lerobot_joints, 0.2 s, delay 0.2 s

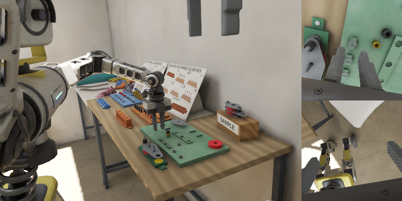R joints -22 147 49 77 -41 107 -148, 398 -242 1310, 0 0 -100, 0 -100 0, 110. L joints 105 66 -119 105 -88 74 -40, 417 337 922, 0 0 -100, 97 23 0, 24. Torso joints 432. Base. Camera 244 -584 1308, 15 95 -27, 98 -18 -9
{"right_j1.pos": -22.4, "right_j2.pos": 146.8, "right_j3.pos": 49.1, "right_j4.pos": 77.5, "right_j5.pos": -40.5, "right_j6.pos": 107.2, "right_j7.pos": -148.5, "right_grip.pos": 100, "left_j1.pos": 105.0, "left_j2.pos": 65.9, "left_j3.pos": -119.1, "left_j4.pos": 104.8, "left_j5.pos": -87.9, "left_j6.pos": 73.9, "left_j7.pos": -39.8, "left_grip.pos": 21, "t1.pos": 432.1, "forward.pos": 0.0, "left.pos": 0.0, "turn_left.pos": 0.0}

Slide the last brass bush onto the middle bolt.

{"right_j1.pos": -22.4, "right_j2.pos": 146.7, "right_j3.pos": 49.0, "right_j4.pos": 77.6, "right_j5.pos": -40.5, "right_j6.pos": 107.2, "right_j7.pos": -148.4, "right_grip.pos": 100, "left_j1.pos": 100.4, "left_j2.pos": 60.1, "left_j3.pos": -118.0, "left_j4.pos": 91.4, "left_j5.pos": -85.2, "left_j6.pos": 71.2, "left_j7.pos": -47.6, "left_grip.pos": 21, "t1.pos": 432.2, "forward.pos": 0.0, "left.pos": 0.0, "turn_left.pos": 0.0}
